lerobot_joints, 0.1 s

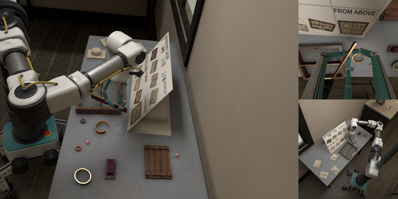R joints 104 90 -92 113 -88 96 -16, 395 -421 915, 0 -1 -100, -77 -64 0, 15, tips 0 -6 199, 15 9 200, -15 9 200. Torso joints 280. Base. Camera 124 -1174 1707, 36 64 -68, 92 -38 12
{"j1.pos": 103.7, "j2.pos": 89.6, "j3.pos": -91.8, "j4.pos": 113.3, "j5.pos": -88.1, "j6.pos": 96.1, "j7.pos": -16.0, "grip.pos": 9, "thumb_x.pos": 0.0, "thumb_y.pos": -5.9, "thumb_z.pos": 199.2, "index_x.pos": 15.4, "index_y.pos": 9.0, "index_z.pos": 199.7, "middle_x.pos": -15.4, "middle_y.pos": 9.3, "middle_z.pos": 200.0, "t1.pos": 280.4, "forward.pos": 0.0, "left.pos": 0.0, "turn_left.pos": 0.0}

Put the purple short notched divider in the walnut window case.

{"j1.pos": 102.2, "j2.pos": 82.6, "j3.pos": -90.9, "j4.pos": 117.9, "j5.pos": -86.7, "j6.pos": 94.9, "j7.pos": -18.8, "grip.pos": 0, "thumb_x.pos": 0.0, "thumb_y.pos": -0.4, "thumb_z.pos": 197.2, "index_x.pos": 14.6, "index_y.pos": 5.0, "index_z.pos": 199.1, "middle_x.pos": -14.6, "middle_y.pos": 5.2, "middle_z.pos": 199.4, "t1.pos": 280.4, "forward.pos": 0.0, "left.pos": 0.1, "turn_left.pos": 0.0}
